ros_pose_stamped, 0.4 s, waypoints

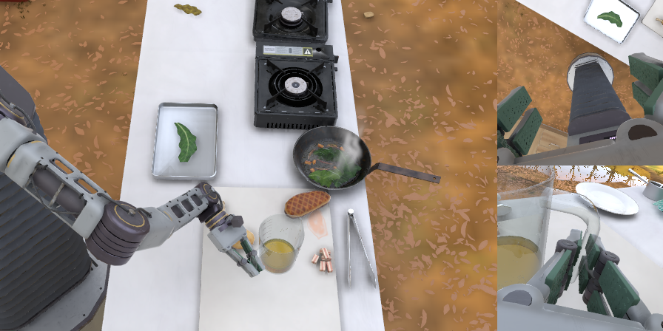R 377 -743 115, -3 -93 -37, -100 4 -3, 9. L 508 -22 701, 0 0 -100, 0 -100 0, 112. Camera -183 -1194 1598, 43 38 -82, 71 -71 4
right_pose: {position: {x: 0.3766, y: -0.7434, z: 0.1148}, orientation: {x: 0.566, y: -0.604, z: 0.398, w: 0.395}}
right_gripper: {position: 0.0089}
left_pose: {position: {x: 0.5078, y: -0.0216, z: 0.7008}, orientation: {x: -1.000, y: 0.000, z: 0.001, w: 0.001}}
left_gripper: {position: 0.1120}

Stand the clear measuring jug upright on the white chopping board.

right_pose: {position: {x: 0.3705, y: -0.7448, z: 0.0854}, orientation: {x: 0.561, y: -0.609, z: 0.397, w: 0.396}}
right_gripper: {position: 0.0000}
left_pose: {position: {x: 0.5079, y: -0.0215, z: 0.7009}, orientation: {x: -1.000, y: 0.000, z: 0.001, w: 0.000}}
